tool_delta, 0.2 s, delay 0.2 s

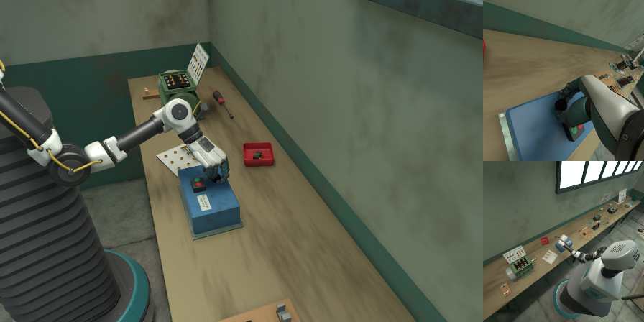R -85 652 787, 0 100 1, 85 1 -52, 20, tips 14 28 124, 24 64 126, 6 64 125, -10 42 57, -22 42 51. Base. Camera 747, -1 60 80, 100 1 0

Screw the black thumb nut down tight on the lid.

R501501499499499603485t504521493i498488496m499491496r500501499l501500500 B500500500
